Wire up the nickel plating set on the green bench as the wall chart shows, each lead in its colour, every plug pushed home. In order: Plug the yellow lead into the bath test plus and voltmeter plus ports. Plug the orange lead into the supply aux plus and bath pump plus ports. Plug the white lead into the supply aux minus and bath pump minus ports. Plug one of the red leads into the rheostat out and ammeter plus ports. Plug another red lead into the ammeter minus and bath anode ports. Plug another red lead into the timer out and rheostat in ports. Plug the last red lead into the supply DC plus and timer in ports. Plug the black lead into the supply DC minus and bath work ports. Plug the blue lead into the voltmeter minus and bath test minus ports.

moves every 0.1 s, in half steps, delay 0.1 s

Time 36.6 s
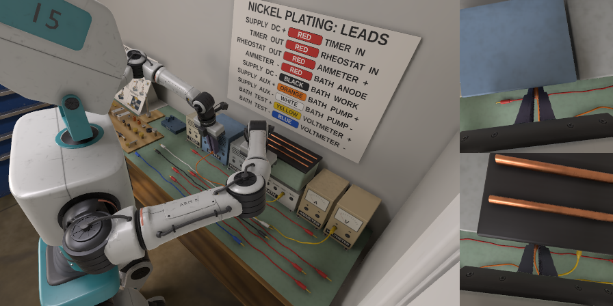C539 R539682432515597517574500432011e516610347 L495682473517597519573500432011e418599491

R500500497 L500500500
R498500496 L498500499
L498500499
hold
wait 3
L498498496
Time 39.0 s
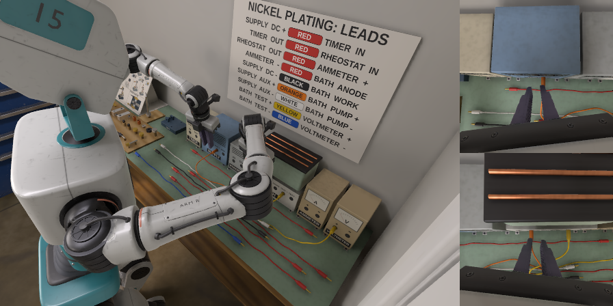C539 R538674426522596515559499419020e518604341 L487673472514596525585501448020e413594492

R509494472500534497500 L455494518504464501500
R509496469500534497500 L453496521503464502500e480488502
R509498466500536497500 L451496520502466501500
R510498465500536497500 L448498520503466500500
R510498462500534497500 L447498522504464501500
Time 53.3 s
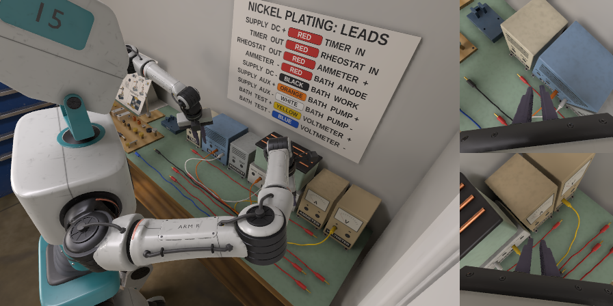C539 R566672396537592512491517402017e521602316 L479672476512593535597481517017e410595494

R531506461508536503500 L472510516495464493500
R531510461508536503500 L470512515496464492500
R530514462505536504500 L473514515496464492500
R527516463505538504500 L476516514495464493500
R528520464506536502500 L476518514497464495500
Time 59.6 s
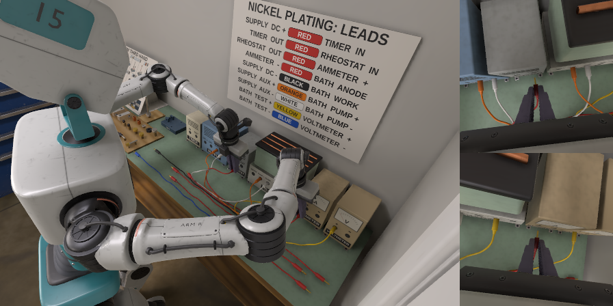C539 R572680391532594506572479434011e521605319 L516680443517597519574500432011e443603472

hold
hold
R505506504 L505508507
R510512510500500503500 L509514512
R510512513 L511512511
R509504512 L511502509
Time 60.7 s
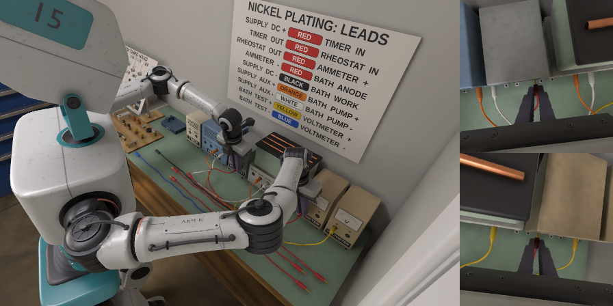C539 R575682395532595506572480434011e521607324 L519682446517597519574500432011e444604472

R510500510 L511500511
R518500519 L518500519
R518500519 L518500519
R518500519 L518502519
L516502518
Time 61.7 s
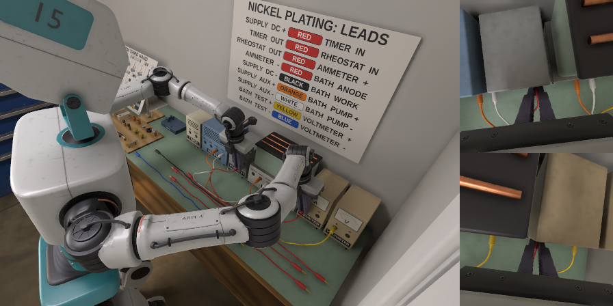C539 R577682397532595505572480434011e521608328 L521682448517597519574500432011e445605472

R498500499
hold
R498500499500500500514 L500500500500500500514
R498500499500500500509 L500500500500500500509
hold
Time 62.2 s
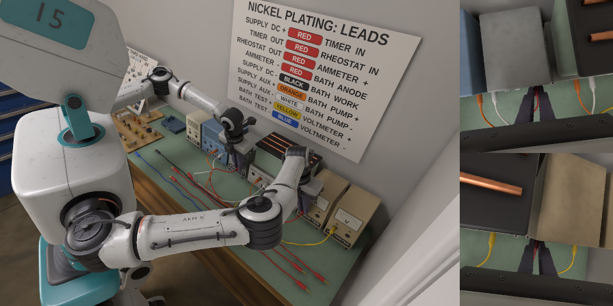C539 R577682397532594506572480434011e521608327 L521682448518597519573500432011e444605472

hold
L498500499
hold
R498494499 L498494499
R492472491500506500500 L489472494502494501500
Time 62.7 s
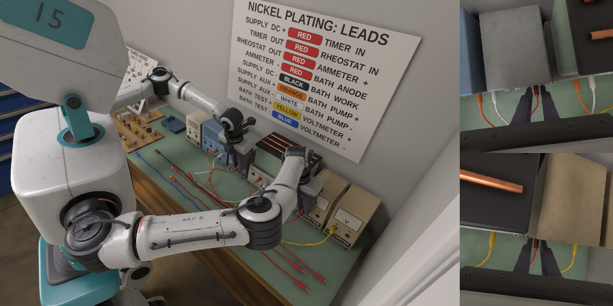C539 R577682397532595506572480434020e521608326 L521682448518597519573500432020e444605472

R486452482501514498500 L479450488502484501497
R492456471504526498497 L471456492502474501500
R502474466504534498500 L467476500503466500500
R508488463504536498500 L466488504503464500500
R510492462504536498500 L463492504502464501500
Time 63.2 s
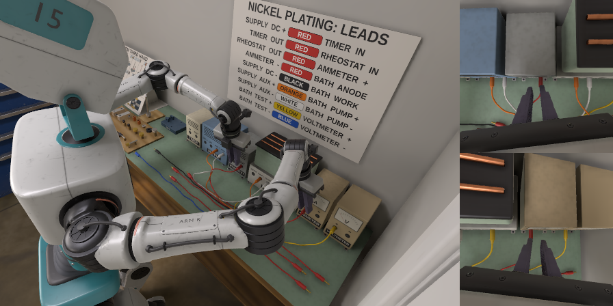C539 R575673391534594502559481421020e521603321 L515674447514596523585501447017e443599472

R509494459505536497500 L461494505503462502500
R511496457505536497500 L461496505504462501500
R512498456507538498500 L459498503504462501500
R511498453507538498500e498492480 L455498505502462501500
R510498452504536498500 L452498506502464501500
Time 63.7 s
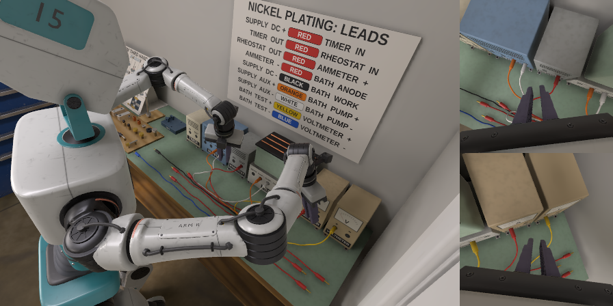C539 R578672379536593495527484405017e521602316 L504672448504595530598502480017e442597472

R510498452504536498500 L451498504504464501500e489484504
R511500453505536497500 L453500504504462501500
R511500453505536497500 L455500503503462500500
R510502455504536498500 L456502504502462501500
R509504456504538498500 L456504504503462502500
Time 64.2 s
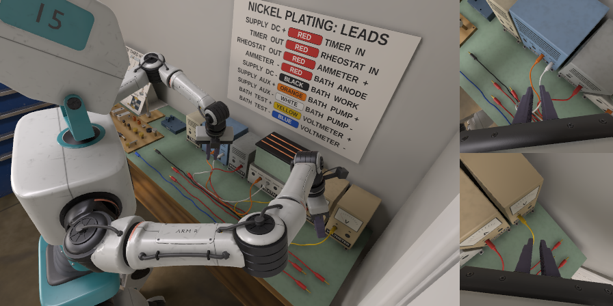C539 R581672367536593488496489401017e520601310 L492672449494595532599502512017e438594474

R509508456505536497500 L459508501504464501500
R511510457505536497500 L460510502503464500500
R508512458505536497500 L460512502502462501500
R507514462504536498500 L463516502503462502500
R507518462504536498500 L464518500504464501500
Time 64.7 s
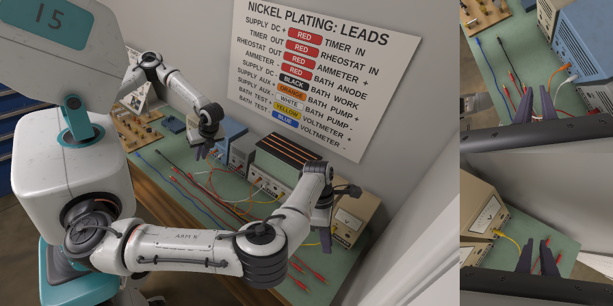C539 R584673355533593481461494408017e520602306 L481673450483594530589501546017e436594477

R507520465505536497500 L466518501503464500500
R505518471505528497500 L473516502502470501500
R503512480504520498500 L482512501502480501500
R501506488 L490506500500490500500
R500502497500502500500
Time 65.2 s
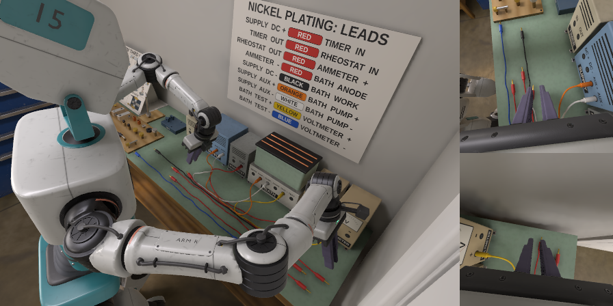C539 R585678346528593475434500425017e520605305 L472678450473593526569500573017e434596479

L500500500500500500500
hold
R500502500 L501502498500502500500
R494512498 L502510494493508502500
R487526497500502500500 L503518490486514504500
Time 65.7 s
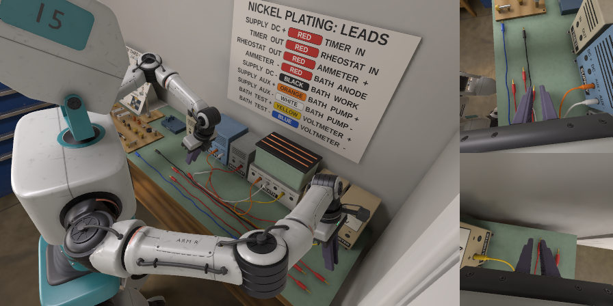C539 R585679345528593475433500426017e520605304 L471679450473593525568500573017e434597480

R485538496 L504526488481518505500
R485542496498502499500 L503532487477522507500
R488540496 L501534486479520507500
R491538498e502508501 L500536487483516505500
R496532499 L497542490490510503500
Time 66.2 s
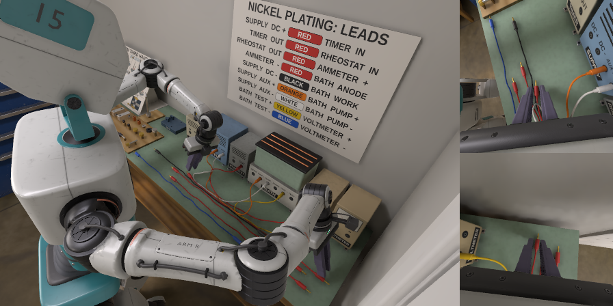C539 R582688344528592474432500427017e520608303 L472686447471595514579516559017e434603482

R499526502 L495544493
R501520498 L495532496
R501512498 L497516498
R500504500
hold
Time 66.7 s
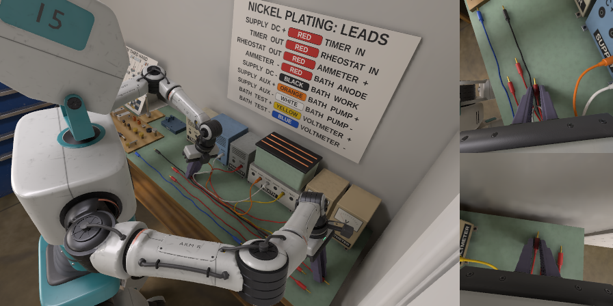C539 R581695344528593474432500427017e520610304 L471695445470595511581519555017e435608482

hold
R500500500500500500483 L498504499500500500483
hold
hold
hold
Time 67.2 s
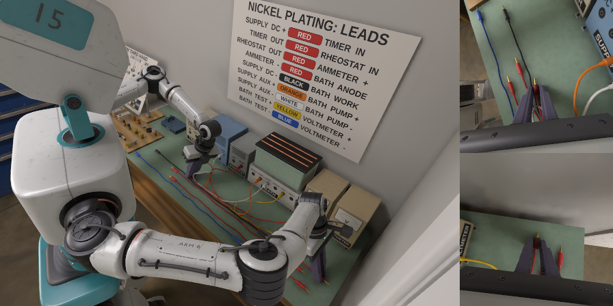C539 R581695344528593474432500427017e520610304 L471695445471595512581518555017e435608482

L498502499
hold
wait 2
R495470509499494502500 L508478496498504499500e501482496
R494444518499486502500 L519452492500510497500
R495444522497476500500 L533432490500520490500
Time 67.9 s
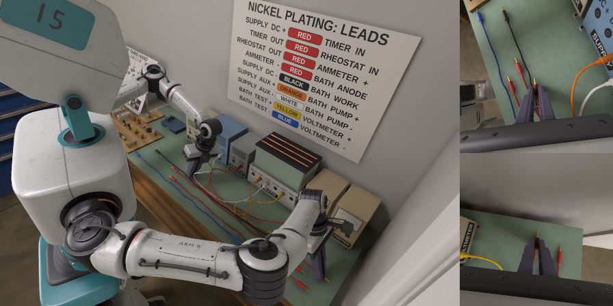C539 R581691346528593475435499424011e520609303 L473692445472595512583518553011e435607482

R500458523494466501500 L543426491500526487500
R505464527494464501500 L551424490498530486500
R506466528494464501500 L553426488498532486500
R508470529496462499500 L553428488498532486500
R508474529496462499500 L551432490500530484500
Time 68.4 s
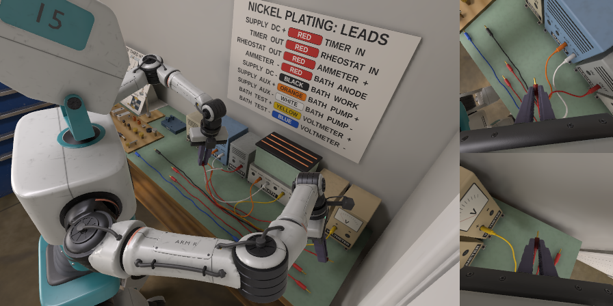C539 R581680352534592480458496409011e519604302 L484673442486598516594509532011e436597478

R507480531496462499500 L558442487500530484500
R506482535494462498500 L564454484500532484500
R507486536493464499500 L570476479500532484500
R506488538494464501500 L575494475500530484500
R505492539496462499500 L582506473498530486500e527506473
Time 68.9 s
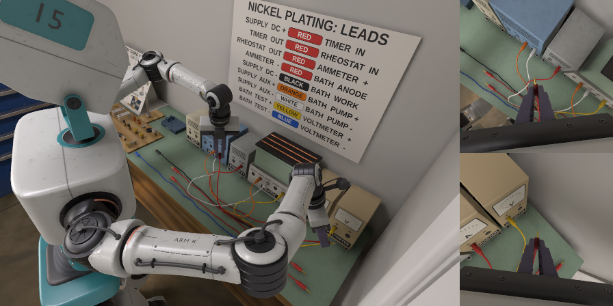C539 R583674362541590489497490401011e519602304 L503659437506598517600494499011e439592473

R505496542496462499500 L585514470500532484500
R503500545494464501500 L585516470498532483500
R503502548494464501500 L585518470498532483500
R501506544496462499500 L583522469498532483500
R499510537496462499500 L577526467499532482500
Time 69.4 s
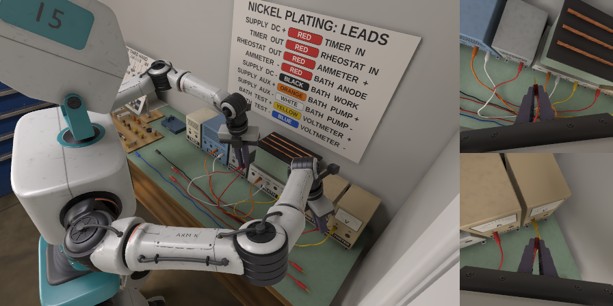C539 R584674374543590500532485406011e520602308 L526663429524597511593481470011e447596465

R495514532496462499500e501500506 L570534463498532483500
R494516531496462499500 L561544461498532483500
R490520525496464499500 L554554461498530483500
R488524519494466501500 L547558460498528483500
R489520514497470500500 L536548464498524486500
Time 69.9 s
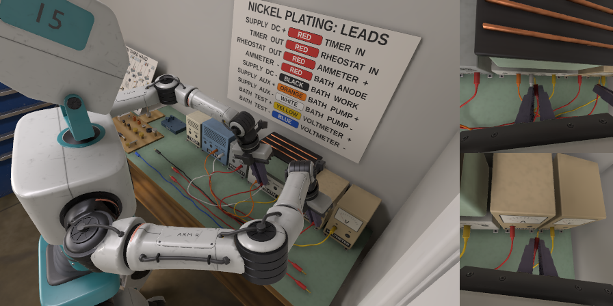C539 R582678382542590511562480424011e520604309 L543675418539592500577467445011e453606459

R491516511497480500500 L526534477499518492500
R495510503497490500500 L511518489
R499502502 L502508497500502497500
hold
hold
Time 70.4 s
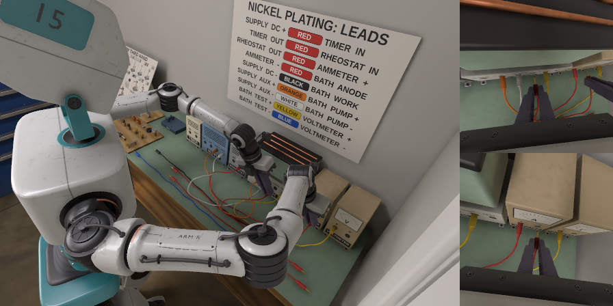C539 R581681384540591514572479434011e521606309 L548681414545589495568463437011e455613457

R500500500 L498500499499500502500
hold
hold
hold
R503506505 L506504505
R507510511 L510510510
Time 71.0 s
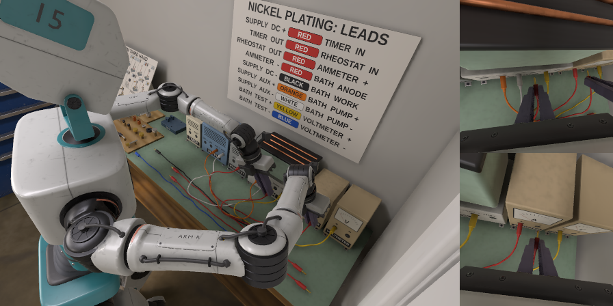C539 R581681384540591514572479434011e521606309 L547681414544590495568463437011e454613458

R510508513502498501500 L511508511
R509504512 L510502510
R510500510500500500500 L510500510
R510498510 L510500510
R507500508 L508500509
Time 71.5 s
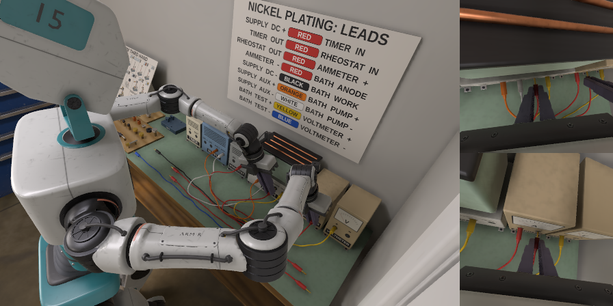C539 R583683387539591515572480434011e521607312 L550682417544590495568463437011e455614457

R505500504
hold
hold
hold
R511500511 L511500511
